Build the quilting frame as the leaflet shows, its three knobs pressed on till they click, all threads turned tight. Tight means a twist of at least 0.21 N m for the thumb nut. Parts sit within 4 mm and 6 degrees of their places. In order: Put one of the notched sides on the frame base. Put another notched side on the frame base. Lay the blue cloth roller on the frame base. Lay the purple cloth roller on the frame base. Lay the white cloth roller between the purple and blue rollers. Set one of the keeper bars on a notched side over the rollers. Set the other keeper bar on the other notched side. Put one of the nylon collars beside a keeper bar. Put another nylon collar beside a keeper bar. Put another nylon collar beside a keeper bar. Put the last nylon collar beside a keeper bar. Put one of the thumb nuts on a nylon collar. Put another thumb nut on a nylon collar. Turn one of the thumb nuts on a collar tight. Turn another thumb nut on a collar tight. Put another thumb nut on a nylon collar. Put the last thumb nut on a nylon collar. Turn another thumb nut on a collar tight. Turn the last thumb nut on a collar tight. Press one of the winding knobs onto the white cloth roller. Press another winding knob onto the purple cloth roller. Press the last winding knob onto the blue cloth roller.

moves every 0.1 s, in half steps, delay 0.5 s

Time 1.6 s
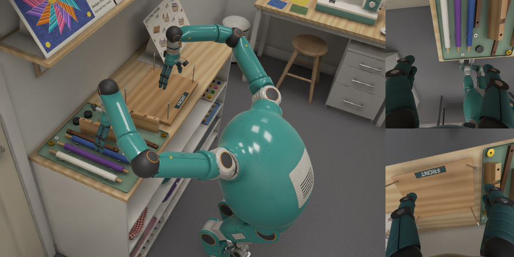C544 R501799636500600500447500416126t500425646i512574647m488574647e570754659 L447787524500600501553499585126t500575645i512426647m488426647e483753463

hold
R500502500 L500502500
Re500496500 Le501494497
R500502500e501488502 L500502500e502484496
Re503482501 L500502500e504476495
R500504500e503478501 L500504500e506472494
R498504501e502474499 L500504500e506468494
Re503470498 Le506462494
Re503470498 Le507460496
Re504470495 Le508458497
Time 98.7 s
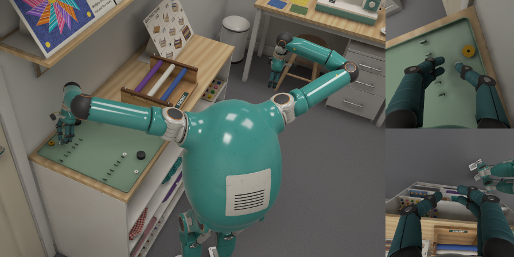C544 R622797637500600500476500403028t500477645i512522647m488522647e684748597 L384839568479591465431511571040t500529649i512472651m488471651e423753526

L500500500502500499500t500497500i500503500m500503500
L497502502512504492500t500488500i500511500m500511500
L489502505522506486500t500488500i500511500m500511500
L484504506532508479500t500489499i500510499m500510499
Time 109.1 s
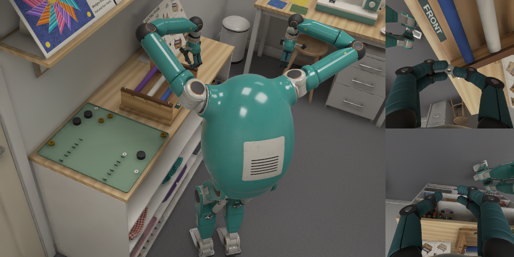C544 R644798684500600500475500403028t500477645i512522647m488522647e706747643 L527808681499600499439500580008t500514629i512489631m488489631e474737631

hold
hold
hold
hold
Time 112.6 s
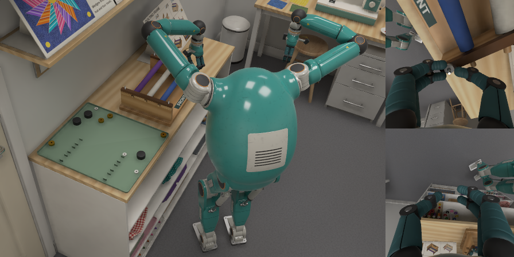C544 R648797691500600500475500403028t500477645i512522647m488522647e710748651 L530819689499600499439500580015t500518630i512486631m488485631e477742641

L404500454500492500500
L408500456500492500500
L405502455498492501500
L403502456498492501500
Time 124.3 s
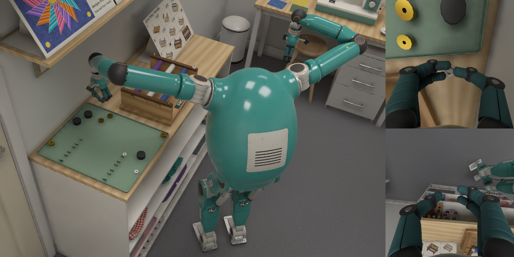C544 R648797691500600500475500403028t500477645i512522647m488522647e710748651 L420837644500600500415500553007t500514629i512494630m488486630e449753580

L564472575502500499500
L564472575
L563472576
L563472573
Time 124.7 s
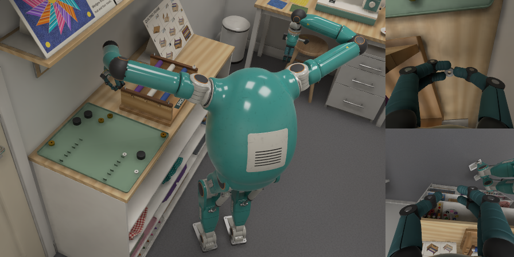C544 R648797691500600500475500403028t500477645i512522647m488522647e710748651 L432832658500600500415500553007t500514629i512494630m488486630e449753590

L564470575e527488569
L563470573
L562470574
L562472574
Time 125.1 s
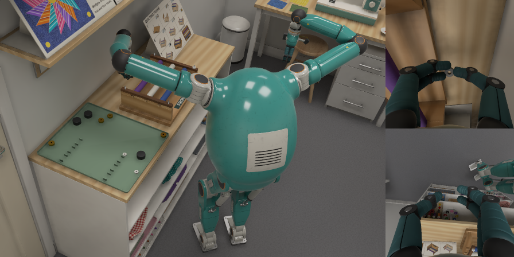C544 R648797691500600500475500403028t500477645i512522647m488522647e710748651 L446825675500600500415500553007t500514629i512494630m488486630e452752604

L562472574
L561474570501500502500
L551478558
L535484542
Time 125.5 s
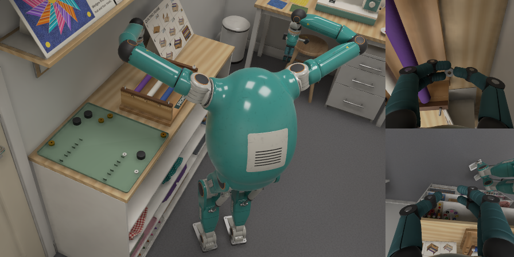C544 R648797691500600500475500403028t500477645i512522647m488522647e710748651 L460819691500600500415500553007t500514629i512494630m488486630e458750619

L516492520
Li500501499m500505498
hold
hold
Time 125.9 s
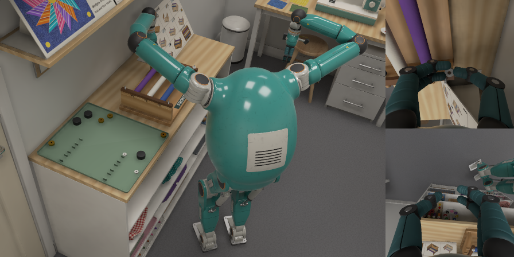C544 R648797691500600500475500403028t500477645i512522647m488522647e710748651 L473813707500600500415500553007t500514629i512494630m488486630e467750634

L501512497
L501524494
L499526496
L499520498
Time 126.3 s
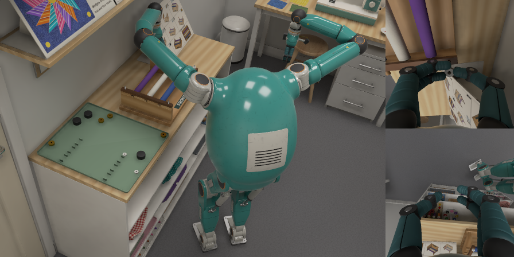C544 R648797691500600500475500403028t500477645i512522647m488522647e710748651 L476811711500600500415500553007t500515629i512494629m488486630e469750636

L500516500
L500516500
L500518500
L500518500
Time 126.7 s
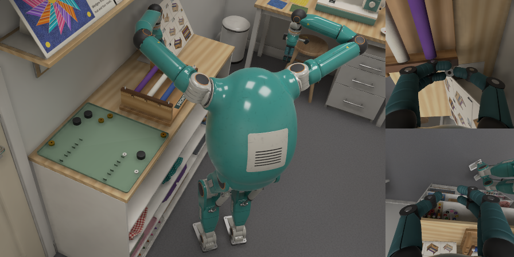C544 R648797691500600500475500403028t500477645i512522647m488522647e710748651 L476814710500600500415500553007t500515629i512495629m488486630e468751636

hold
hold
L500500500
hold
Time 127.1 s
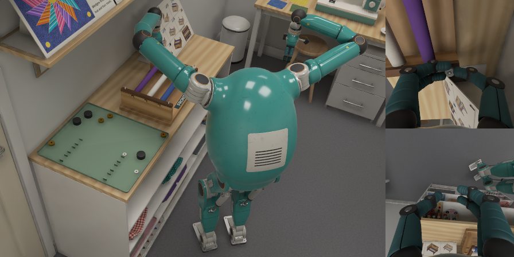C544 R648797691500600500475500403028t500477645i512522647m488522647e710748651 L476818710500600500415500553007t500515629i512495629m488486630e468753636

L500500500t500498499m500503499
Lt500499500m500501500
L500498500t500501500i500499500m500499500
Lt500502500i500498500m500498500
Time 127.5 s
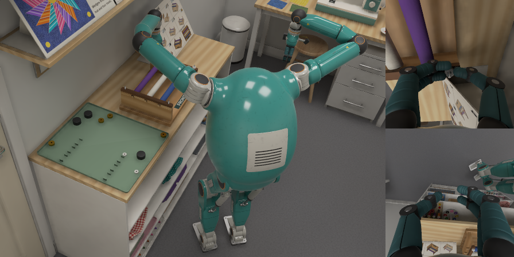C544 R648797691500600500475500403028t500477645i512522647m488522647e710748651 L476820710500600500415500553007t500515629i512495629m488486630e468753636

L500496500t500504500i500496500m500496500
Lt500505500i500495500m500495500
L500494500i500489501
L501476497500504500500i500490501m500498500
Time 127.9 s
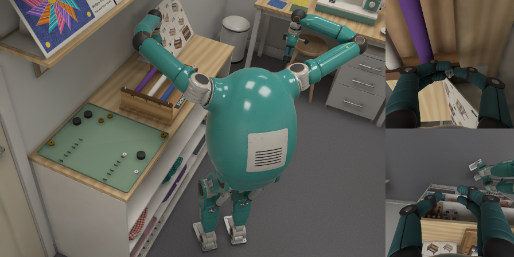C544 R648797691500600500475500403028t500477645i512522647m488522647e710748651 L476820710500600500415500553007t500515629i512495629m488486631e468753636

L501458490500512500500i500492501
L499464474500530500500i500496501e489474476
L497480456500546500500
L497492442499560498500
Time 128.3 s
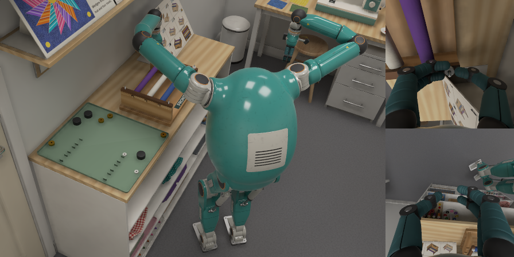C544 R648797691500600500475500403028t500477645i512522647m488522647e710748651 L476819710500600500415500553015t500519629i512491629m488482631e468753636

L497500437499566498500
L495502436498568501500
L498502436500568500500
L497502435499568498500
